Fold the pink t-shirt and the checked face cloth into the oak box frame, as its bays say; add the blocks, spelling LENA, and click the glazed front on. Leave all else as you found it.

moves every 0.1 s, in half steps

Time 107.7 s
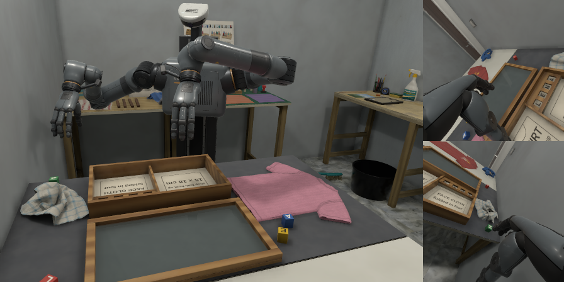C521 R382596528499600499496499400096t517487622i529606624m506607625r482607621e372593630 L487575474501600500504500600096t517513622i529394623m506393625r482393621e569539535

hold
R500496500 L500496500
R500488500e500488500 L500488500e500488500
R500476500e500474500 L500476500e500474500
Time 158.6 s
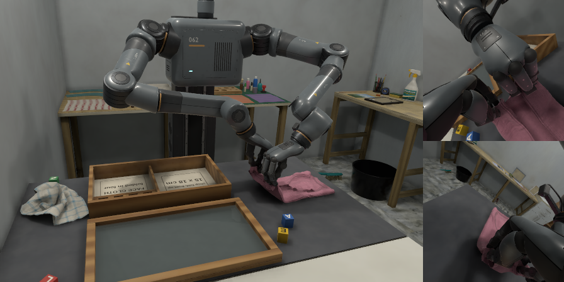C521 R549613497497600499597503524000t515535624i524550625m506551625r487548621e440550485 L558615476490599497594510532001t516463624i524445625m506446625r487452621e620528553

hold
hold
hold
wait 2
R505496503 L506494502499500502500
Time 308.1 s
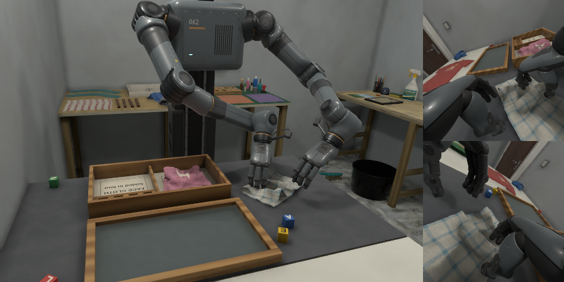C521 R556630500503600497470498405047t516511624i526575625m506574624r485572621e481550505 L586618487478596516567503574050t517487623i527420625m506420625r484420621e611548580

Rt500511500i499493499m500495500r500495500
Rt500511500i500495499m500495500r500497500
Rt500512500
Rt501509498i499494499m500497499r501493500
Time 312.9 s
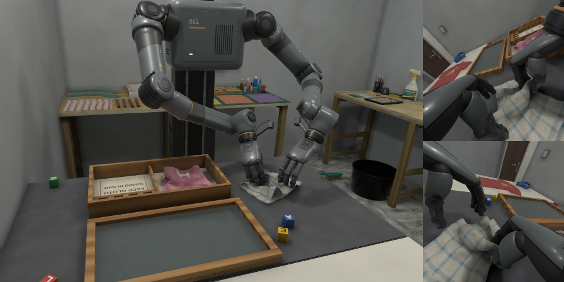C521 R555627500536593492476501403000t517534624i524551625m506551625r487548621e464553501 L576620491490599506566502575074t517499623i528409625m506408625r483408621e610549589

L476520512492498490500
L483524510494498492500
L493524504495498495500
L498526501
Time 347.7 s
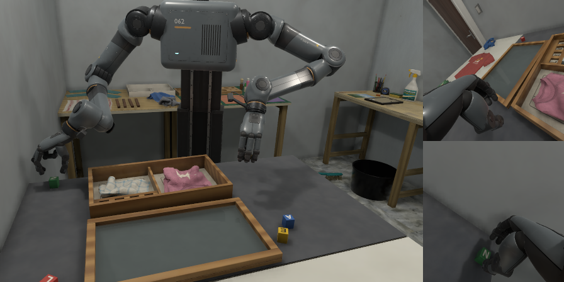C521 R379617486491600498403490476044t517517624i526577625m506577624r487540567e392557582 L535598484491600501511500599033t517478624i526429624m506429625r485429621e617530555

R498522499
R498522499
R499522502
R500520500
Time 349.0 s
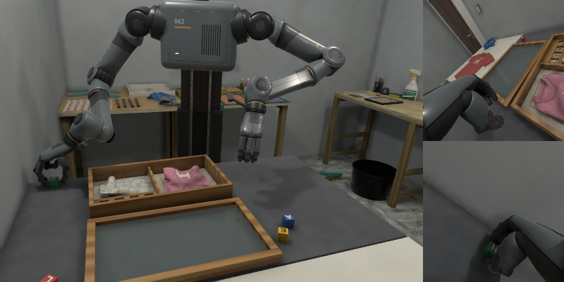C521 R379627486491600498403490476039t517519624i526574625m506575624r487540567e394559581 L535598484491600501511500599033t517478624i526429624m506429625r485429621e617530555

Rt500504500i499494500m500495500
Rt500504500i499494500m500495500
Rt500504500i499494500m500495500
Rt500504500i499494500m500495500
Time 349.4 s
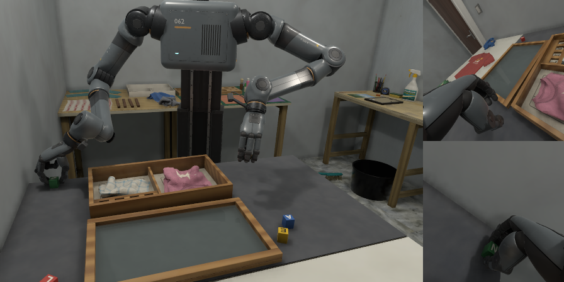C521 R379627486491600498403490476028t517524624i525567625m506569624r487540567e394559581 L535598484491600501511500599033t517478624i526429624m506429625r485429621e617530555

Rt500505500i499494500m500495500
Rt500500499i500498500m500495500
Ri500499499m500498500
Rt500505499i500496499
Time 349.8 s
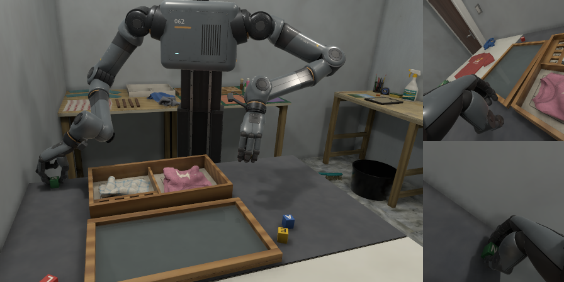C521 R379627486491600498403490476024t517523623i525564625m506564625r487540567e394559581 L535598484491600501511500599033t517478624i526429624m506429625r485429621e617530555

Rt501511499i500494499m500499499r500500498
Rt501514497i499493498m500497498r500500497
Rt501512497m500496498
Rt501512497i499492497m500495498r500500497
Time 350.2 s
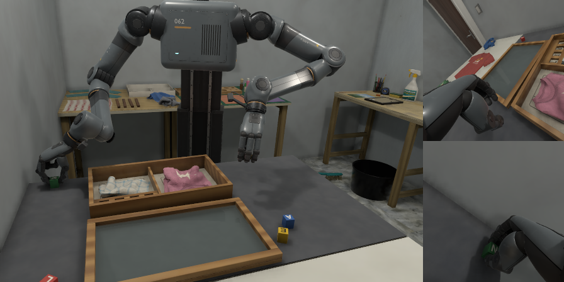C521 R379627486491600498403490476022t516526623i525563625m506565624r487540564e394559581 L535598484491600501511500599033t517478624i526429624m506429625r485429621e617530555

Ri499492498r500500497
Rt502512498
R500498500r500500497
R500486500500498500500
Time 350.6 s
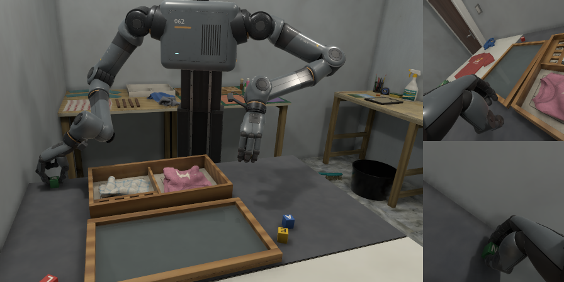C521 R379626486491600498403490476022t516526624i525563625m506565624r487540561e394559581 L535598484491600501511500599033t517478624i526429624m506429625r485429621e617530555

R500474500
R501460498500496500500r500501498
R502452499500492500500e481480509
R507450496500482500500
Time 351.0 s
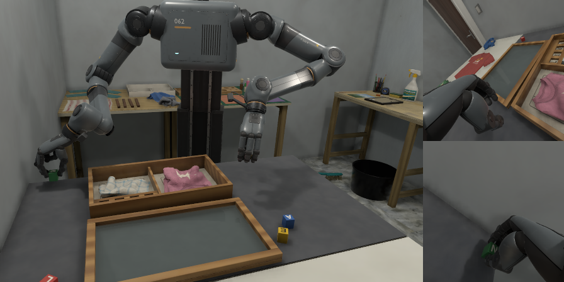C521 R379619486491600497404490473022t516526624i525563625m506564624r487541558e391557582 L535598484491600501511500599033t517478624i526429624m506429625r485429621e617530555

R517452490500472500500r500501498
R529456485500468500500
R536460483500468500500
R540468482500468500500
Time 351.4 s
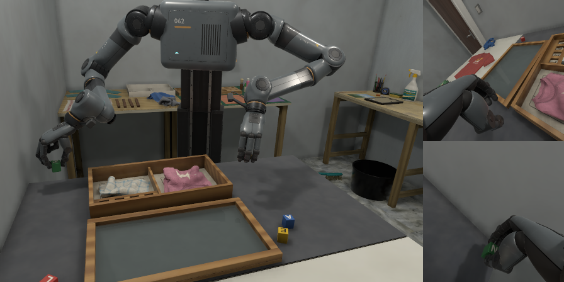C521 R385609483491599495413490452022t516526624i525563625m506564624r487542556e387552585 L535598484491600501511500599033t517478624i526429624m506429625r485429621e617530555

R541478480501468498500
R541488480501468498500e483484493
R542492480500466500500
R544494483500466500500
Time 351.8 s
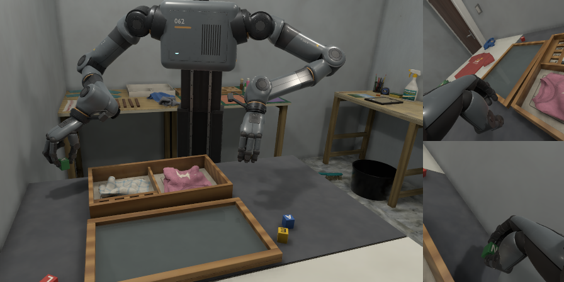C521 R394606478492600494427490432022t516526624i525563625m506564624r486542556e384549583 L535598484491600501511500599033t517478624i526429624m506429625r485429621e617530555

R544496481499468498500
R546496481499468498500
R549496480500468500500
R549496480500468500500
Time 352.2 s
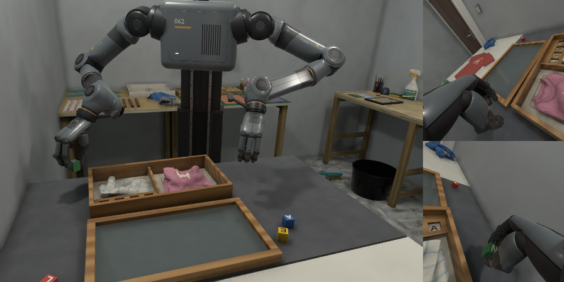C521 R404605474494600492446490417022t516526624i525563625m506564624r486542556e382547581 L535598484491600501511500599033t517478624i526429624m506429625r485429621e617530555

R549498480501468498500e491490481
R549496480499468498500e492490477
R551498480498468499500e493492478
R549498480500468500500e494494476
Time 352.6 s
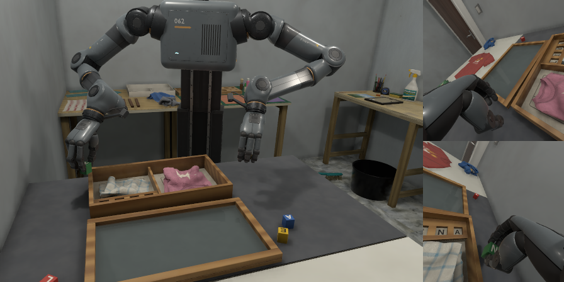C521 R415604470497600491467490406022t516526624i525563625m506564624r486542556e381546576 L535598484491600501511500599033t517478624i526429624m506429625r485429621e617530555

R547498479500468500500
R549502480501466498500
R549504478501468498500
R550504476500468500500
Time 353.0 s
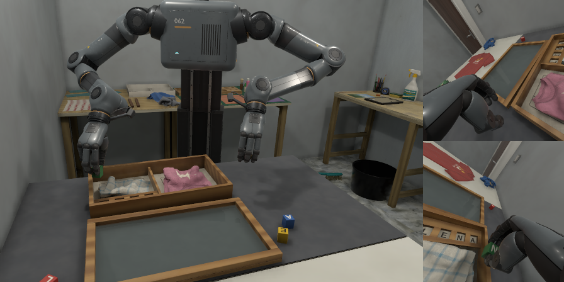C521 R425605465499600491491491401022t516526624i525563625m506564624r486542556e380545570 L535598484491600501511500599033t517478624i526429624m506429625r485429621e617530555

R552506476498468499500
R551508478499468498500
R547510479501468498500
R541514480500468500500
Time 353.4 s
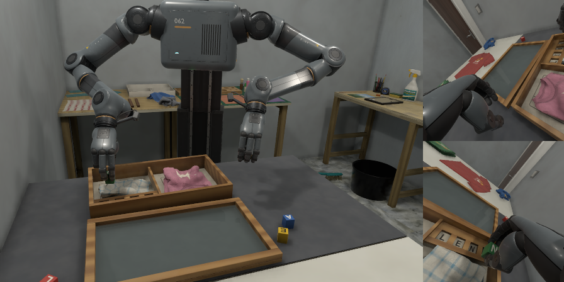C521 R436607460501600491515491402022t516526624i525563625m506564624r486542556e381545562 L535598484491600501511500599033t517478624i526429624m506429625r485429621e617530555

R534518482500468500500
R524526486501476498500
R516532488501484498500
R510534492500490500500
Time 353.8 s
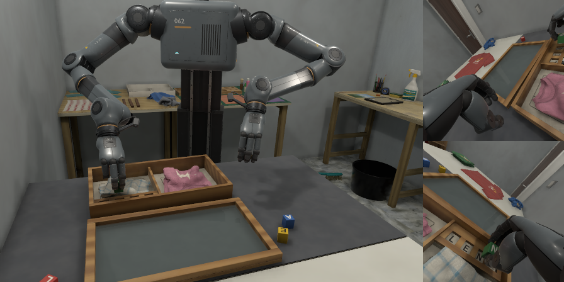C521 R442611457503600491532491406022t516526624i525563625m506564624r487542556e383545555 L535598484491600501511500599033t517478624i526429624m506429625r485429621e617530555

R507530496
R504518499500498500500
R502506501
hold
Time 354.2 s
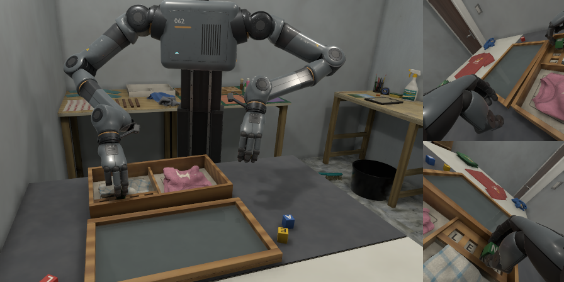C521 R443616456503600491536491407022t516526624i525563625m506564624r486542556e384547554 L535598484491600501511500599033t517478624i526429624m506429625r485429621e617530555

hold
R499500502498502499500
R500502500
R500506500500504500500t503512497m500496499r500501500
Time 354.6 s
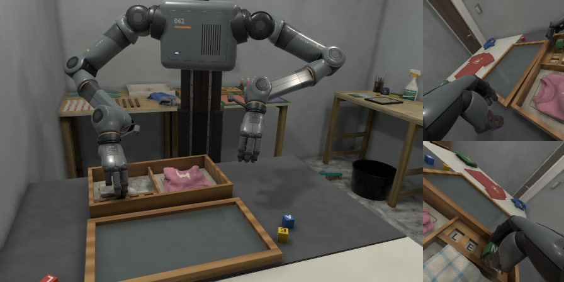C521 R443617456503600491535490407022t516526624i525563625m506564624r486542556e385548555 L535598484491600501511500599033t517478624i526429624m506429625r485429621e617530555

R498506499
R498508501500504500500
R500508500
R500510500500502500500
